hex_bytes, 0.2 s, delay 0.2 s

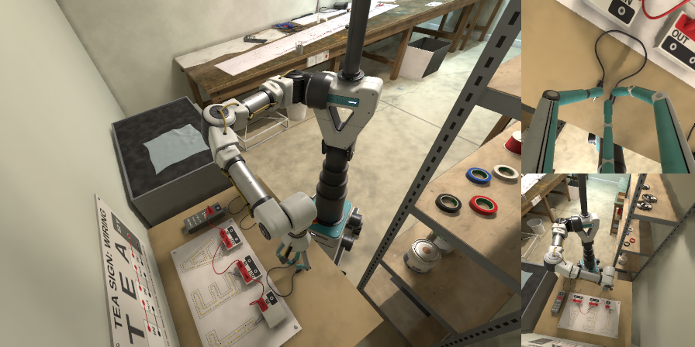R 29 790 336, -3 100 -2, -51 0 86, 16, tips 0 -16 198, 12 7 198, -12 7 198. Base. Camera 835, -8 72 69, 99 11 0

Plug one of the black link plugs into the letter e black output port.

800800800800800800DAA800800800800800800800800800800800800
